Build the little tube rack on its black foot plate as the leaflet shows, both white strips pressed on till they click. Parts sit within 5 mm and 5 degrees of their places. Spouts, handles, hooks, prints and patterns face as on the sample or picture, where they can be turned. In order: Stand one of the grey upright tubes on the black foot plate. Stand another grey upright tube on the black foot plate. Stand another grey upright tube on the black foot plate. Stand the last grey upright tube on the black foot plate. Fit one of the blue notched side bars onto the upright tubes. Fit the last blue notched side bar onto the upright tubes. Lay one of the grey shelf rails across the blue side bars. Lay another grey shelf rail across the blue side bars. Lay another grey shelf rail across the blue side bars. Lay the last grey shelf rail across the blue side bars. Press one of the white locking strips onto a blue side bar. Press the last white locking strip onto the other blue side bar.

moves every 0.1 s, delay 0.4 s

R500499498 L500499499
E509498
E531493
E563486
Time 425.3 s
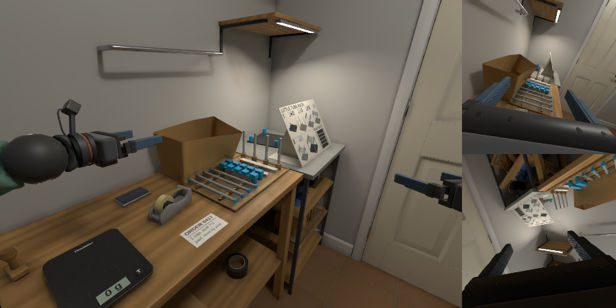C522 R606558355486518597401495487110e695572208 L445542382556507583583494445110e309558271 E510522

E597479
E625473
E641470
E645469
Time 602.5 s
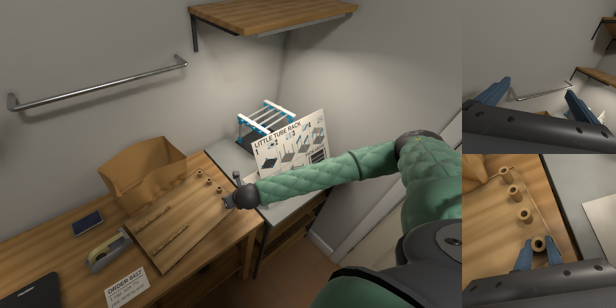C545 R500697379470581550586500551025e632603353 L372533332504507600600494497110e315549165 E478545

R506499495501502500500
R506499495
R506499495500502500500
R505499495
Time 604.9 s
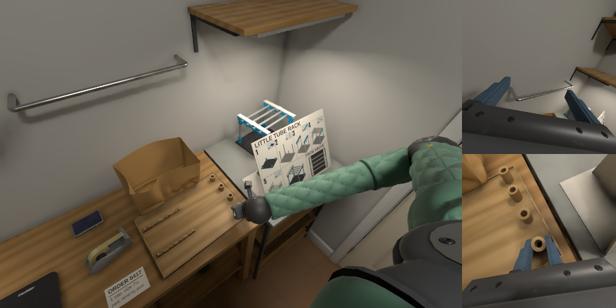C545 R510698368477581554592500539025e639604348 L372533332504507600600494497110e315549165 E478545

hold
hold
hold
hold
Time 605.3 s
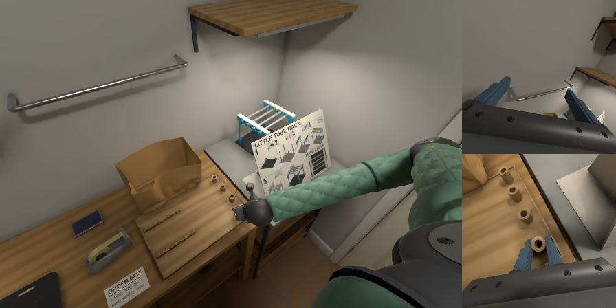C545 R512698366478581554593500537025e640604346 L372533332504507600600494497110e315549165 E478545

hold
hold
hold
hold
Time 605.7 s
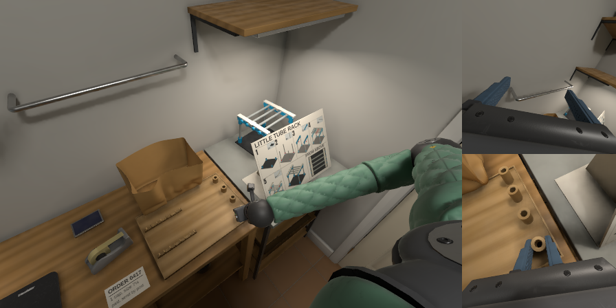C545 R513698366478581555593500537025e640604346 L372533332504507600600494497110e315549165 E478545

hold
hold
hold
hold
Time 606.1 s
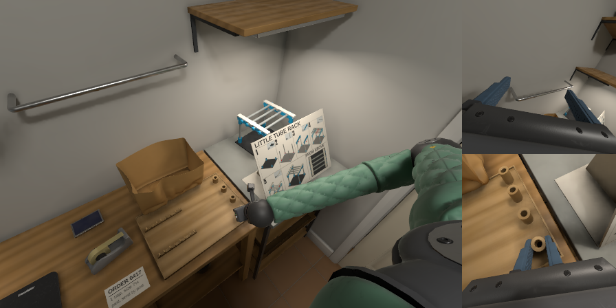C545 R513698366478581555593500537025e640604346 L372533332504507600600494497110e315549165 E478545

hold
hold
R501499499500500500517
hold
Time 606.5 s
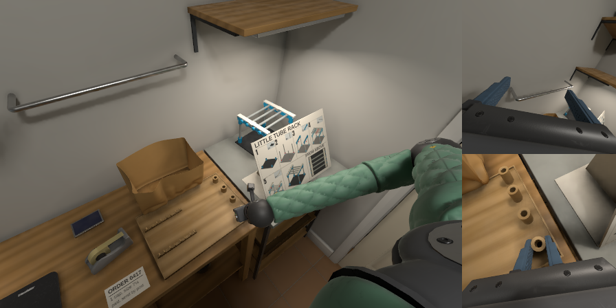C545 R513698366478581555593500537025e640604346 L371533332504507600600494497110e315549165 E478545

hold
hold
hold
R501493500
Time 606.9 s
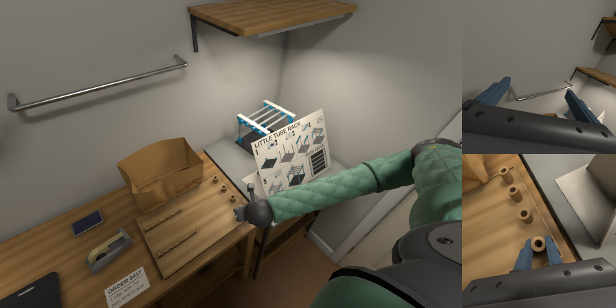C545 R513698366478581555593500537025e640604346 L371533332504507600600494497110e315549165 E478545

R501486500
R501477500
R500471501500501500540e502488505
R496467510499504500540e496488510
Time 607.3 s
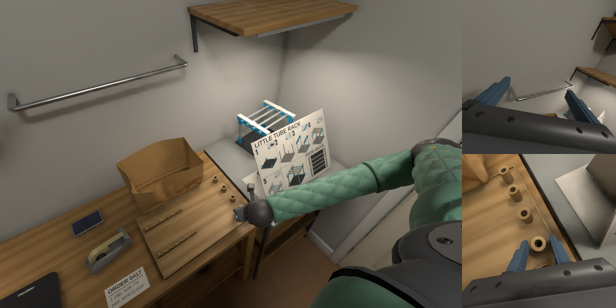C545 R513698366478581555593500537042e640604346 L371533332504507600600494497110e315549165 E478545

R491468521499508500540e489492514
R486469531498511500540e481495518
R482470538497513500500e475496522
R481472541497514500500e472497523
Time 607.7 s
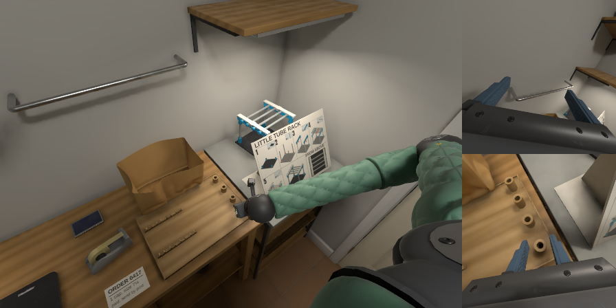C545 R512689366479581555593500536042e642600347 L372533332504507600600494497110e314549165 E478545

R481472542497515500500e470498523
R484472542497516500500e469497522
R486471543497517500500e469495522
R488471542497517500500
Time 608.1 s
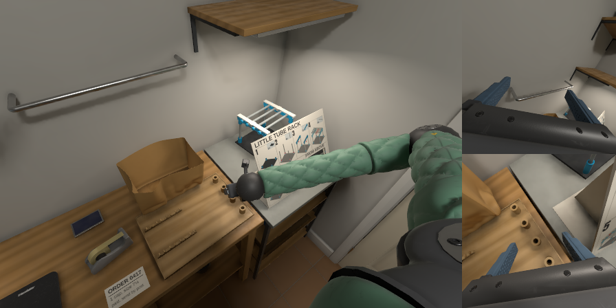C545 R507676378487583555597501522090e635597354 L371533332503507600600494497110e314549165 E478545

R490471543496518500500
R493471544496516500500
R494471543498512500500e475491516
R495474540499508500500e478490514
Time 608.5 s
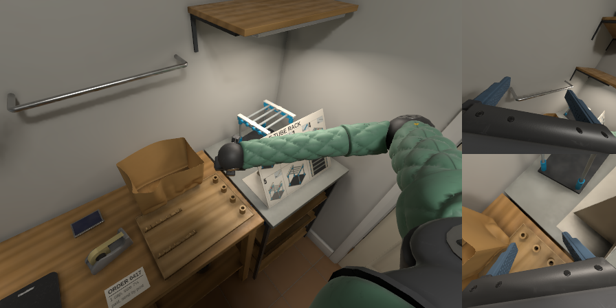C545 R499665396499585552600501499090e624595362 L372533331503507600600494497110e315549165 E478545

R496476536499505500500e481490512
R498483526500503500500
R499487517
R501494508
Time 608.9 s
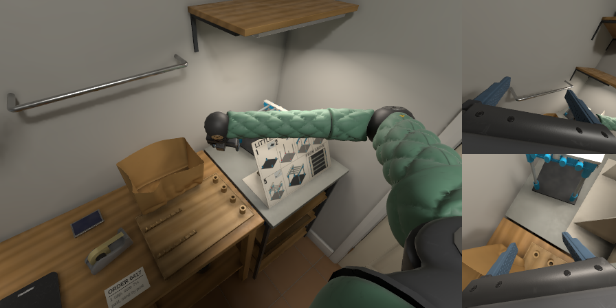C545 R495653415511588546597500477090e614593369 L372533331503507600600494497110e315549165 E478545

hold
hold
hold
hold
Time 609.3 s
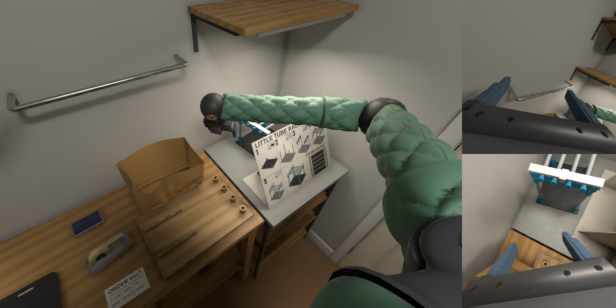C545 R494646427513588545596500471090e610589372 L372533331504507600600494497110e315548164 E478545

hold
R501498499
hold
hold
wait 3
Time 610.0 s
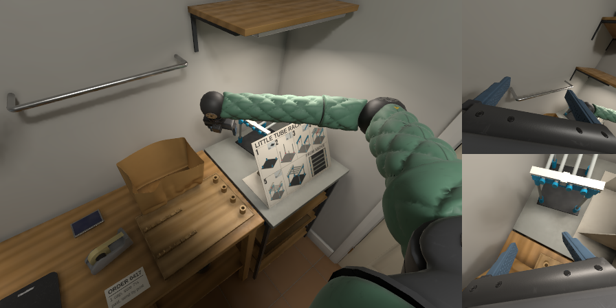C545 R494645428513588545596500471090e609589372 L372533331504507600600494497110e315548164 E478545

hold
hold
hold
hold
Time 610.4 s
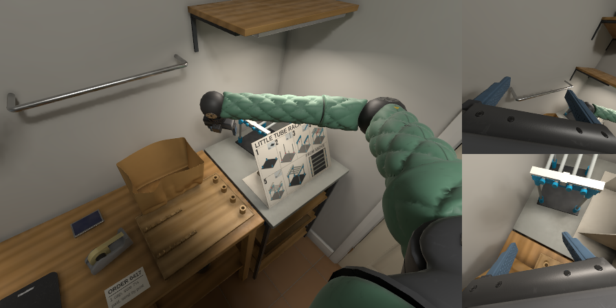C545 R494645428513588545596500471090e609589372 L372533331504507600600494497110e315548164 E478545

hold
hold
hold
hold
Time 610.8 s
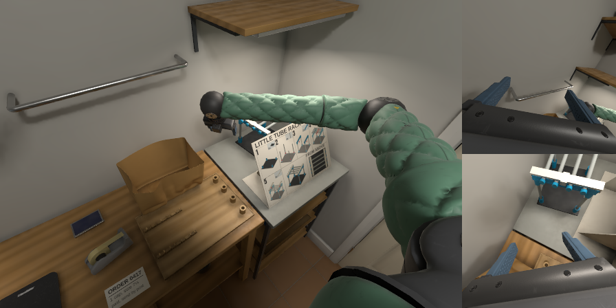C545 R494645428513588545596500471090e609589372 L372533331504507600600494497110e315548164 E478545

done
